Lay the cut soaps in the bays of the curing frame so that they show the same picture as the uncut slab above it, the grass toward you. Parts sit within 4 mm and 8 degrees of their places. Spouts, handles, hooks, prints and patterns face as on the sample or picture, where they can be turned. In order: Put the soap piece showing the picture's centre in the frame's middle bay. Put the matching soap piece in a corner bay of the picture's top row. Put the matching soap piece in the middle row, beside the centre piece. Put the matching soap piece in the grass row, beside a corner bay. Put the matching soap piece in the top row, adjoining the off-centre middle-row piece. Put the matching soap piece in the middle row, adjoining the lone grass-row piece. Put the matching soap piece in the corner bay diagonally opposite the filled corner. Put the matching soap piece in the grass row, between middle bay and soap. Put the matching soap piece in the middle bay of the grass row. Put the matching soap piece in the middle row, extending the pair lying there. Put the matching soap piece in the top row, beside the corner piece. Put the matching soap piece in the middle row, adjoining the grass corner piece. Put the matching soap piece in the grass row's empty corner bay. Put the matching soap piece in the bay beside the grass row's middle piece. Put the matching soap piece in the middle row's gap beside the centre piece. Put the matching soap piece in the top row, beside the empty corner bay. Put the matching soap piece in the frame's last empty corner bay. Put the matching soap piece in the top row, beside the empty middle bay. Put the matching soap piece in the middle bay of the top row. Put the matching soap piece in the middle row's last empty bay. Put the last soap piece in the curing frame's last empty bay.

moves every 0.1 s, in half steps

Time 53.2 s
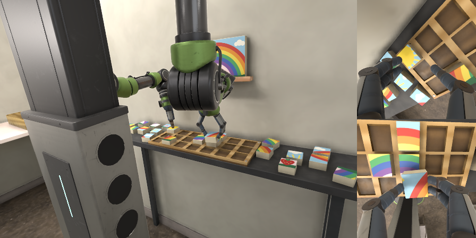C517 R528578454510599506586494450045t500467645i512529647m488529647e509514360 L480578508509596528507528404059t500538645i512463646m488463646e426514438

R411498582504506496500 L364500571526550524500
R411498582502504496500 L366500569525548528500
R411498582502504496500 L366500569521548530500
R411498584502506496500 L368500570515548535500
R411498582504506496500 L366500571510548539500
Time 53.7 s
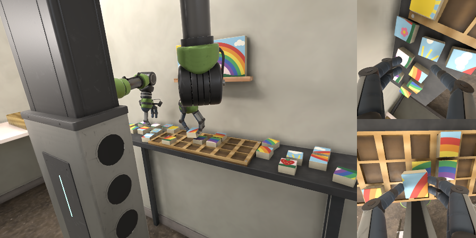C517 R509578473515599506584491446045t500467645i512529647m488529647e512514372 L451578523503592540466538414059t500538645i512463646m488463646e423514436

R413498582504506496500 L370500572498546542500
R415498580504504498500 L374498570486544541500
R422498571504504498500 L389500564473538537500
R433500562502504498500 L407504555469530531500
R450510545502504498500 L433514540466520523500
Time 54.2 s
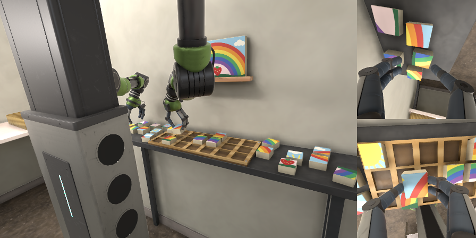C517 R492579489518598506582489443045t500467645i512529647m488529647e509512389 L426579537489596527435513425059t500538645i512463646m488463646e425512449

R467520531 L456522526467510515500
R481526514 L479528514477504508500
R492522505502500500500 L492526503
R498514498 L500518498
hold
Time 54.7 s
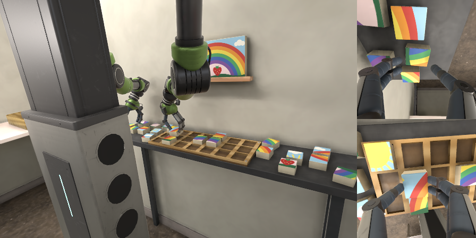C517 R488584492519598507581489443045t500467645i512529647m488529647e508511394 L422584539485598514432500426059t500538645i512463646m488463646e427509461

hold
hold
R502498498
hold
hold
R502498496 L502498496
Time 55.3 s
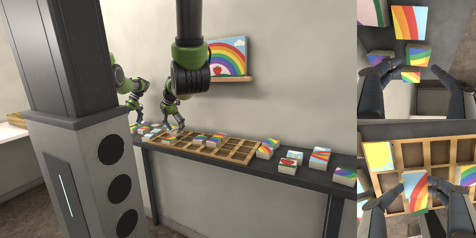C517 R488584492518598507581489443045t500467645i512529647m488529647e508511394 L422584539485598514432500426059t500538645i512463646m488463646e427509461

R503498494
L502498496
L502496496
hold
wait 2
R500510496 L500514498t500503500i500497500m500497500
